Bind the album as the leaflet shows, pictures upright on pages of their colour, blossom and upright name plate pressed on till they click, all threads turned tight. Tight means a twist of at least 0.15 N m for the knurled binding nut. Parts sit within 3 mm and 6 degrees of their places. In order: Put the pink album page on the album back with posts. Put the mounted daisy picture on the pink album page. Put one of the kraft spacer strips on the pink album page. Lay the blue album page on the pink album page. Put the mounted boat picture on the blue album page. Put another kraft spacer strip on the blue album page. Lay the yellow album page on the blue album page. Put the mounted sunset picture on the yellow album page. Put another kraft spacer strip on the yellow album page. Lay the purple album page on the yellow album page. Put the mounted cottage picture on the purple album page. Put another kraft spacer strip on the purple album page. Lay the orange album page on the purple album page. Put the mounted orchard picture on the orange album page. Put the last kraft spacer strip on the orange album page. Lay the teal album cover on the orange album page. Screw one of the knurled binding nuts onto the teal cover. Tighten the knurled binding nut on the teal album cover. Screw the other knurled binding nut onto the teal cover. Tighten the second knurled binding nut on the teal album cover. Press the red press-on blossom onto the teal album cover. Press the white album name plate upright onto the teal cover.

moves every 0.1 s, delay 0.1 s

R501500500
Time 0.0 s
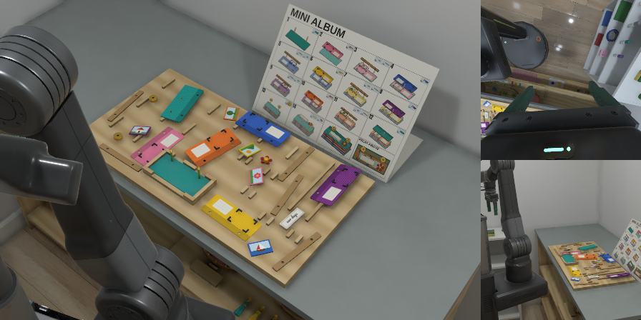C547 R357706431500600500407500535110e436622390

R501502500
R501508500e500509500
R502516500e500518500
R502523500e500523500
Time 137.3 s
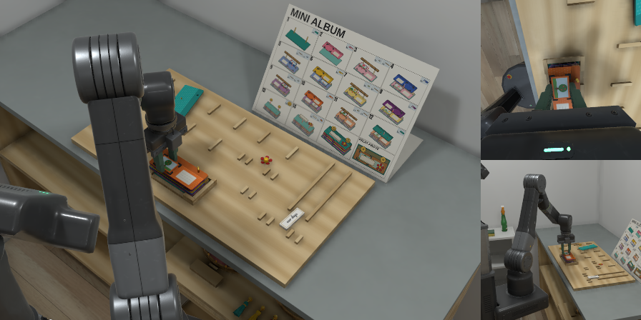C547 R456777497499600500564500577033e450651432

hold
hold
hold
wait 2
R500496499
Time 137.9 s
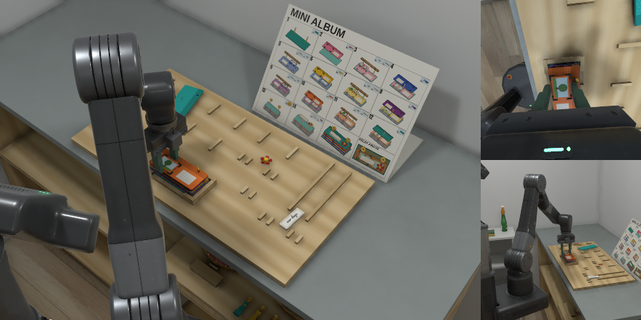C547 R456777497499600500564500577041e450651432

R500491499
R500484500
R499479501500498500482
R495481509500492500500
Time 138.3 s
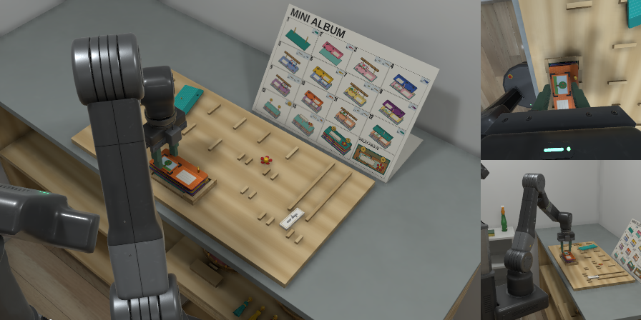C547 R456771497499600501563500577041e451649429

R490488520500485500500
R483496535500474500500
R477500547500465500500
R474505553500461499500
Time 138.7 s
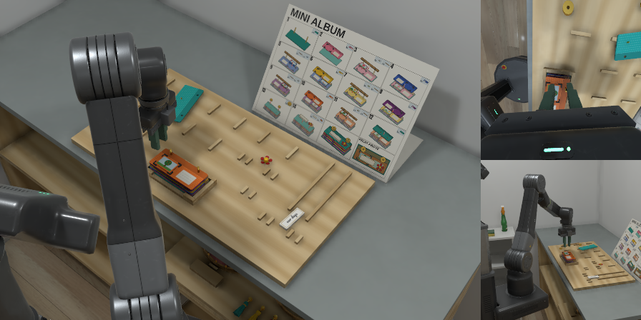C547 R450768508499600500539500592023e449652433

R473508555501459499500
R473510555501458500500
R473511555501458501500
R473512555501458500500
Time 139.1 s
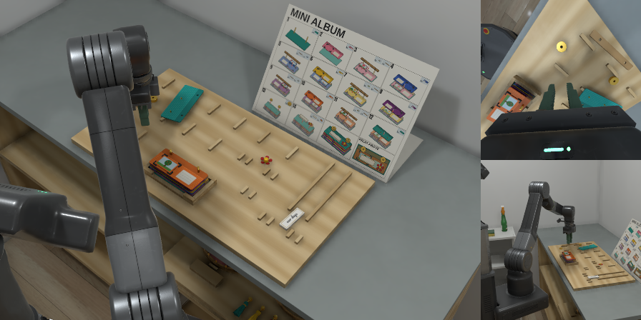C547 R437772535500600500471500596023e441668454

R474512555501459500500
R475512551500462500500
R478512545500466500500
R484510531501475500500
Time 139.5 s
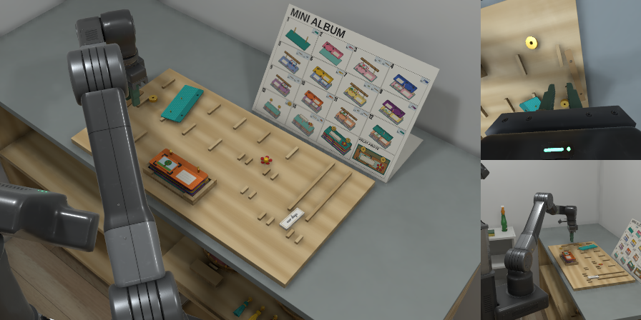C547 R428777555500600499428501570023e435683467

R492508518501485501500
R497504507
R500502502
R500500499501500500500
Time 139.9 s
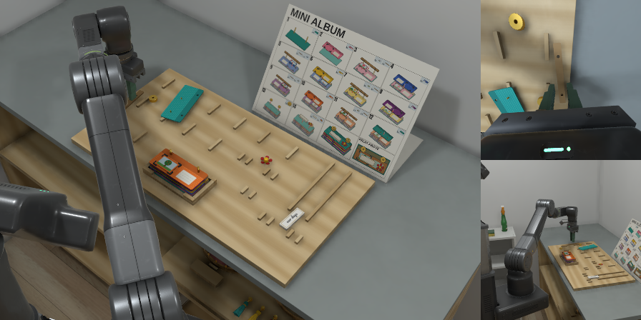C547 R424780563500600500416500555023e432695474

hold
hold
R501499499
R501500499
R501503499
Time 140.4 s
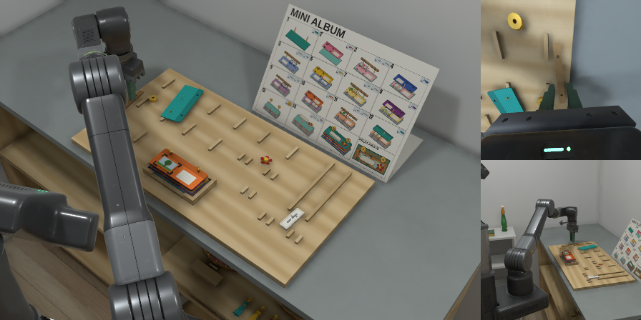C547 R424781563500600500416500554023e432695474

R501507499
R501510499
R500510499
R500507499
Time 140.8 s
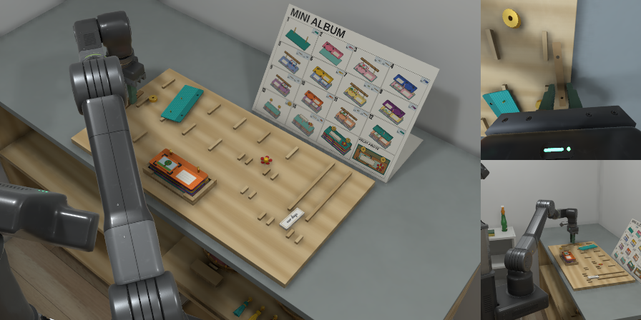C547 R424784563500600500416500554023e432696475

R500504499
R501502498
hold
R501499499
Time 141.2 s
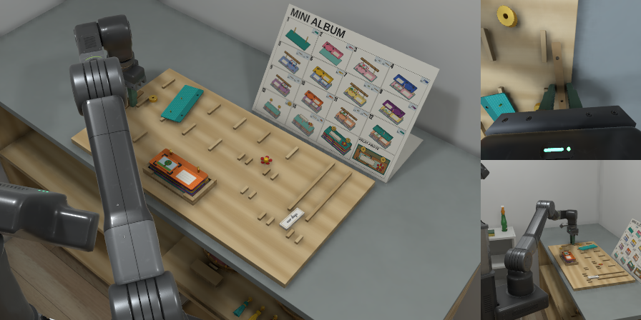C547 R424786563500600500416500554023e432697475

R501499499500500500486
R500499499
hold
hold
hold
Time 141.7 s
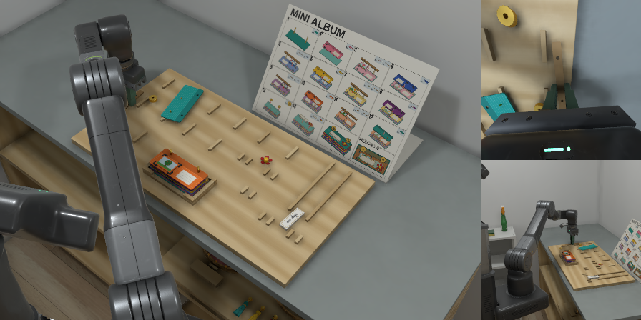C547 R424786563500600500416500554014e432697475

R501499499500500500495
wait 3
R500494499
R501486499
R503473496500502500500
R506463491500506500500
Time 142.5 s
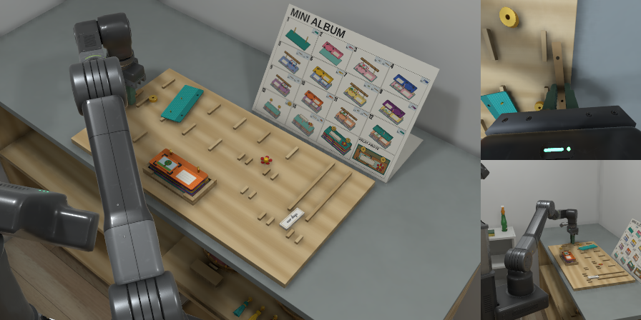C547 R424784563500600500416500554014e432696475

R514465478500515500500
R523476466500524500500
R530487456500531500500
R533495450500536500500
